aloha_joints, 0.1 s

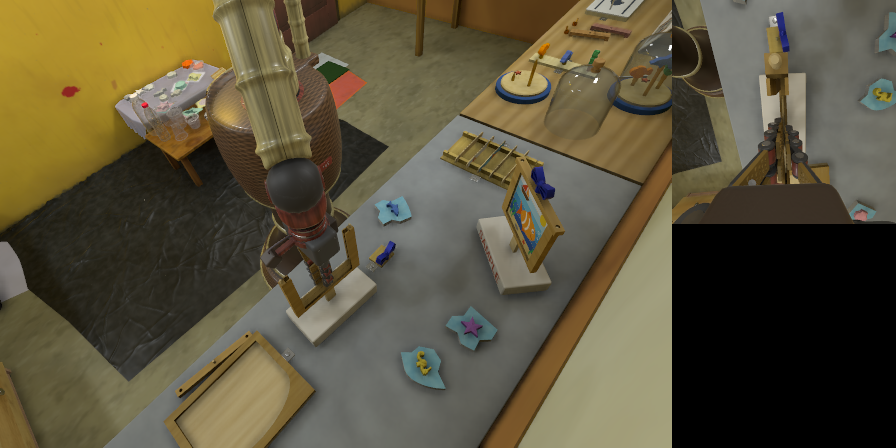R joints 34 20 32 88 1 39 -117, 529 -319 927, -1 0 -100, 99 -12 -1, 1. Torso joints 262. Base. Camera 853 -519 1577, -48 38 -79, 74 66 -13
[0.586, 0.357, 0.557, 1.539, 0.012, 0.678, -2.050, 0.01, 0.262, 0.000, 0.000, 0.000]

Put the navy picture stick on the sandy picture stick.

[0.587, 0.358, 0.559, 1.539, 0.012, 0.675, -2.051, 0.10, 0.262, 0.000, 0.000, 0.000]
